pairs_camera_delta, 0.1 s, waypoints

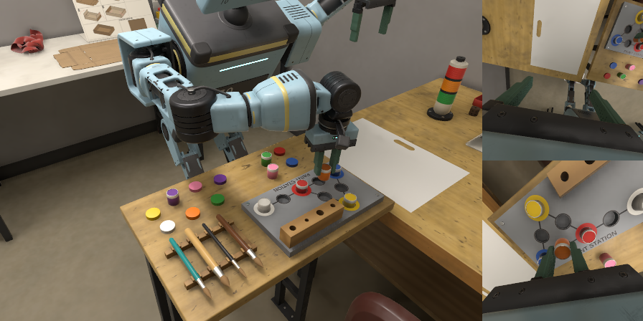R 209 20 873, -1 81 59, -97 14 -20, 28. L 354 -354 971, 0 80 59, -83 33 -45, 110. Base. Camera 610, 0 -80 -59

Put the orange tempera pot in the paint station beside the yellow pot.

R: position x=-1 y=+25 z=-32 rotation rx=-0.3 ry=+0.1 rz=-0.2 grip=-28 | L: position x=+0 y=+0 z=+0 | base forward=+0 left=+0 turn_left=+0.0
